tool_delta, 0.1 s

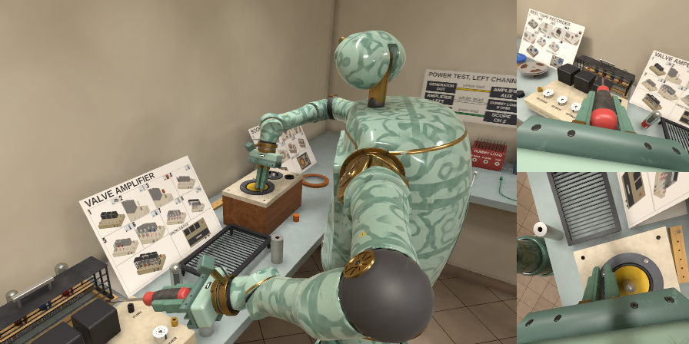R 10 559 1174, -16 95 -25, -83 1 56, 8. L -179 506 554, -92 30 26, 27 -1 96, 29. Base. Camera 735, 0 40 92, 100 0 0

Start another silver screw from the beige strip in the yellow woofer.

R500500503500500500497 L500500500500500500472 B500500500
